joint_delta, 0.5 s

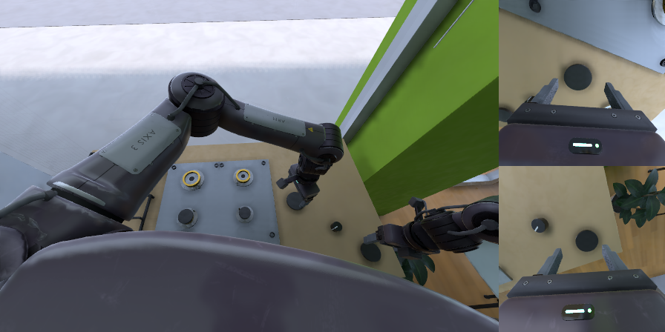R joints 94 102 -117 131 -72 -16 -59, 265 -383 956, 1 0 -100, -8 -100 0, 78. L joints 88 -10 -109 78 -71 2 117, 397 -118 944, 0 0 -100, 88 47 0, 90. Torso joints 837. Base. Head 10 58. Camera 122 7 1533, 52 9 -85, 17 -98 0

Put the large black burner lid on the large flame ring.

R500499500498501500499500 L500499500498500501499500 B502499483 E500500
